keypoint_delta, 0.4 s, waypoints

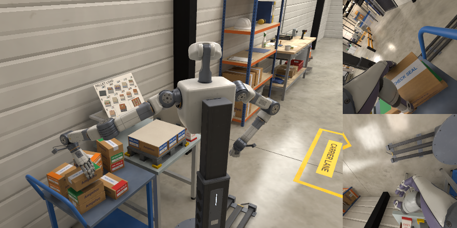R 468 1101 1804, -1 17 99, 1 99 -17, 15, tips 15 32 124, 24 62 125, 7 62 125, -10 40 66, -21 39 60. L -524 987 1358, 8 99 10, -71 -2 70, 96, tips 18 12 122, 21 -114 119, 4 -112 124, -12 -111 119, -28 -104 102. Base. Camera 1202, 0 41 91, 100 1 0

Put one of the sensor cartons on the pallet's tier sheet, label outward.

R501501501500495500500504499t500500501i500500500m500500500r500500500l500500500 L484444579541501510473499472t494474502i499518506m501517502r501511503l500500500 B500500500
